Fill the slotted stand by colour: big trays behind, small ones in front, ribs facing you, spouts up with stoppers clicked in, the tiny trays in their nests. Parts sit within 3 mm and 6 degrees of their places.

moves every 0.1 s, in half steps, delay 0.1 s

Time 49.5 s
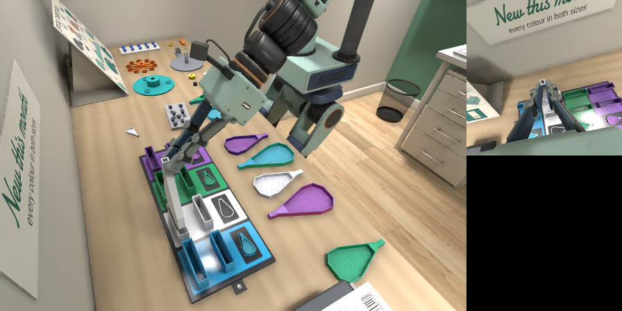C543 R478584336437570467454500589011e566492422

R502526501
R500524500
R499522502
R499516502
R500508500
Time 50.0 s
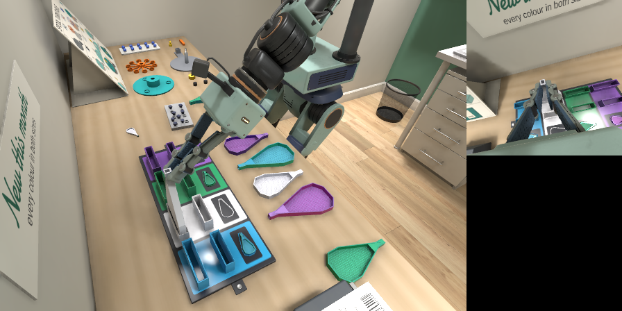C543 R478590336437570467454500589011e567496419

R500504500
hold
hold
R500500500500500500525
hold
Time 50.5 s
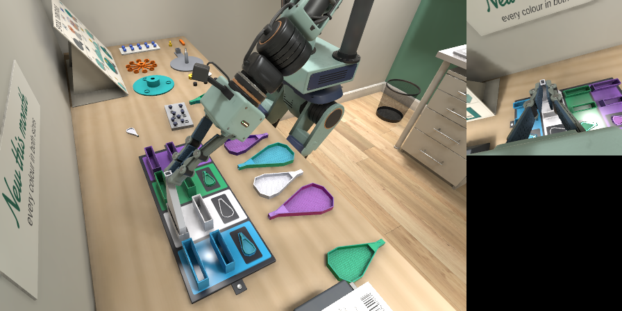C543 R478592336437570467454500589011e568496418

hold
hold
hold
hold
hold
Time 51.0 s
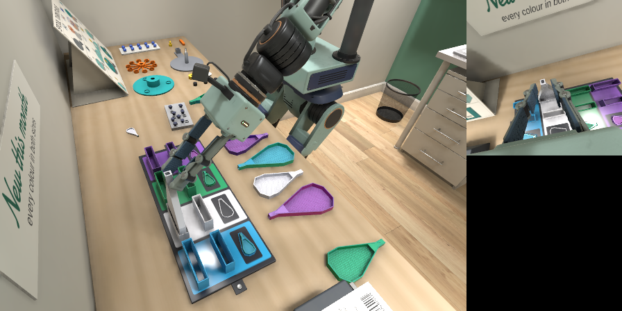C543 R478592336437570467454500589036e568496418

hold
R502498501
R507482503
R511462511
R505456528498504495500
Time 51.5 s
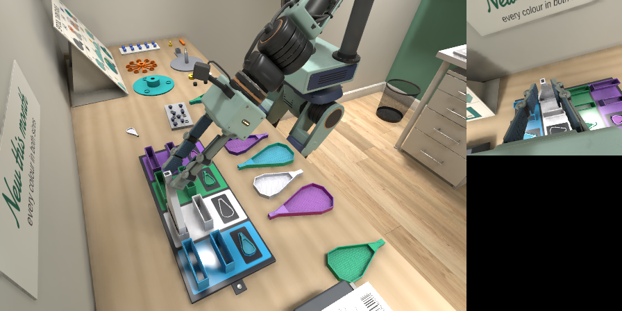C543 R478590336437570467454500589036e568495419

R492464549497510488500
R465494572495516481500
R443524589492522473500
R431540597492528468500
R431540597493532466500
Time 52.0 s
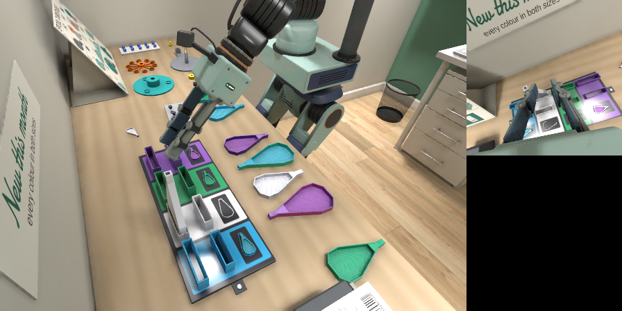C543 R472586352443577471465509593036e559484430

R434540594493534465500
R434540594494538463500
R434542594494540463500
R434540594498542464500
R435540592501542466500
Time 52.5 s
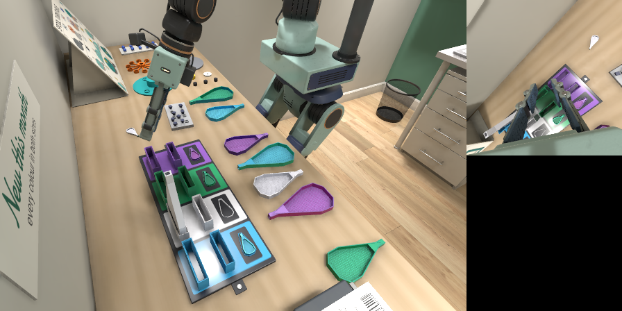C543 R453597377464591481503521598036e532482438

R432542593501542466500
R432544593504542471500
R431542595506540475500
R431544595508536477500
R432544593507532479500
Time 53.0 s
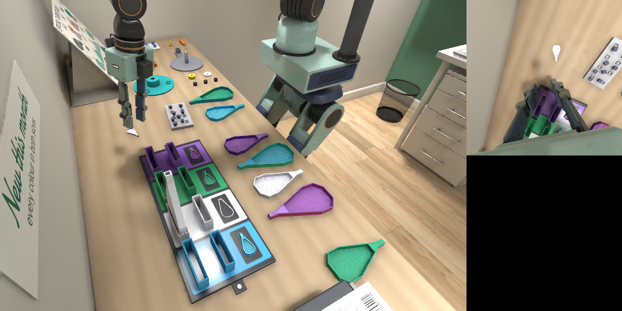C543 R435608402488599494546511588036e510492440

R446544577504526484500
R462540553504516491500
R480534526503508497500
R493528510
R500516500
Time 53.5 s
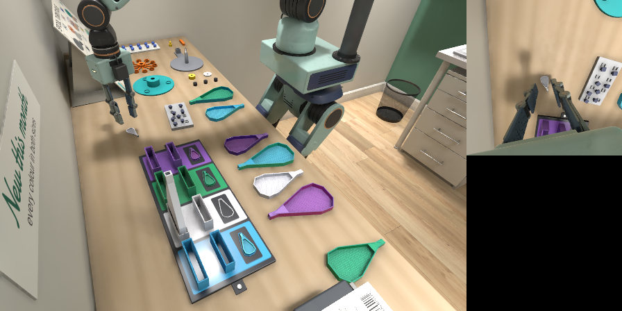C543 R422620420500600500564500577036e494505442

hold
hold
hold
hold
hold
R499514502
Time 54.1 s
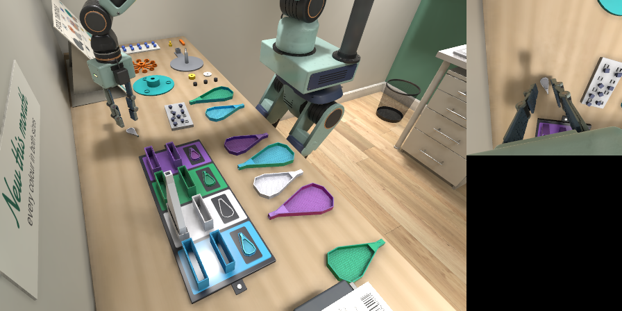C543 R422622420500600500564500577036e494505441

R499528502501500498500
R500532500
R500530500
R500522500
R500516500
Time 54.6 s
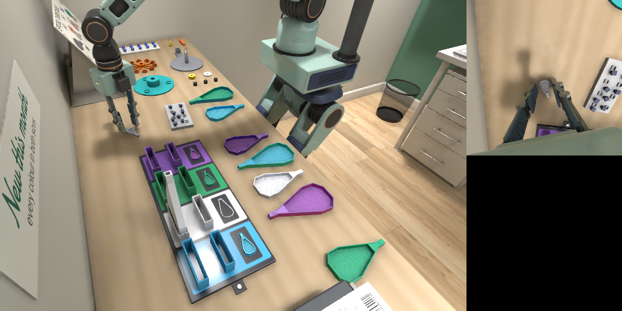C543 R422628420501600501564499577036e492509440

R500510500
R500506500
R500504500
hold
hold
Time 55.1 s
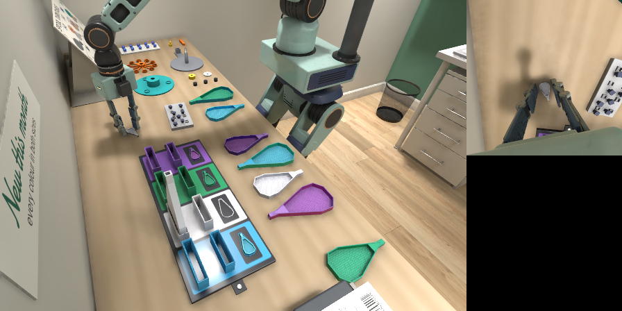C543 R422631420500600500564499577036e491511440

hold
R500498500500500500485
hold
R500500500
hold
hold
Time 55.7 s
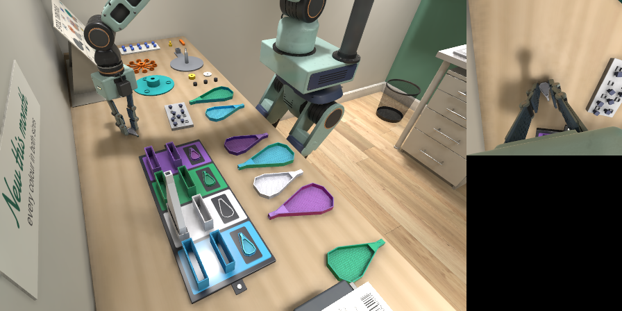C543 R422630420500600500564499577024e491510440

hold
R500480500
R503456497500496500500
R518438484500484500500
R535434465500468500500
R557444442500448500500
